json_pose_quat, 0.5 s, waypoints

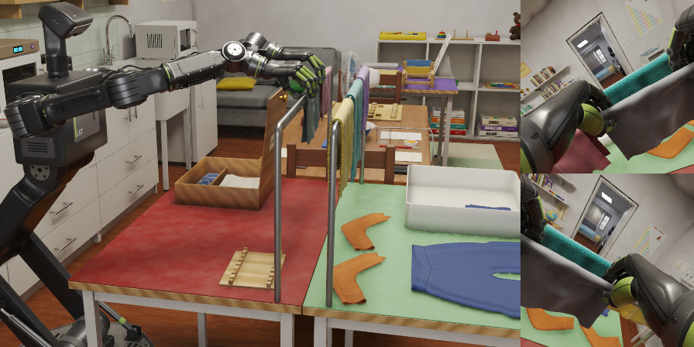R 780 -34 1201, 54 13 -83, 84 0 54, 18, tips 15 31 125, 21 63 125, 4 65 125, -12 64 121, -27 69 109. L 778 135 1204, 54 -13 -83, -84 0 -55, 21, tips 15 -26 124, 21 -62 126, 4 -63 125, -12 -64 121, -28 -67 109. Base. Camera 1046 -1751 1527, -21 93 -30, 98 22 -1
{"right": {"position": [0.780, -0.034, 1.201], "rotation": [0.155, 0.663, 0.690, 0.246], "gripper": 0.018, "thumb": [0.015, 0.031, 0.125], "index": [0.021, 0.063, 0.125], "middle": [0.004, 0.065, 0.125], "ring": [-0.012, 0.064, 0.121], "little": [-0.027, 0.069, 0.109]}, "left": {"position": [0.778, 0.135, 1.204], "rotation": [0.158, -0.663, 0.689, -0.246], "gripper": 0.021, "thumb": [0.015, -0.026, 0.124], "index": [0.021, -0.062, 0.126], "middle": [0.004, -0.063, 0.125], "ring": [-0.012, -0.064, 0.121], "little": [-0.028, -0.067, 0.109]}, "base": [0.000, 0.000, 0.000]}

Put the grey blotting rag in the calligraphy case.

{"right": {"gripper": 0.000, "thumb": [0.015, 0.035, 0.124], "index": [0.021, 0.053, 0.125], "middle": [0.004, 0.055, 0.125], "ring": [-0.013, 0.054, 0.122], "little": [-0.027, 0.057, 0.110]}, "left": {"gripper": 0.002, "thumb": [0.015, -0.034, 0.124], "index": [0.021, -0.057, 0.126], "middle": [0.004, -0.054, 0.125], "ring": [-0.013, -0.054, 0.122], "little": [-0.028, -0.055, 0.109]}}
